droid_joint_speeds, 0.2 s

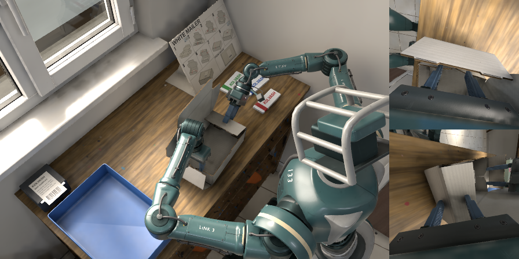R joints 97 53 -106 96 -41 57 -164, 465 -132 82, -9 73 -68, -9 67 74, 50. L joints 89 33 -83 103 92 -97 -13, 436 107 81, -3 0 -100, 99 13 -3, 53. Torso joints 262. Base. Camera 16 599 1185, 38 -45 -81, -76 -65 0

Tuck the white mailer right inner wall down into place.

[0.30, -0.13, -0.20, 0.21, -0.50, -0.14, 0.47, 0.51, 0.00, 0.01, 0.00, 0.00, 0.00, 0.00, 0.00, 0.51, 0.000, 0.000, 0.000, 0.00]
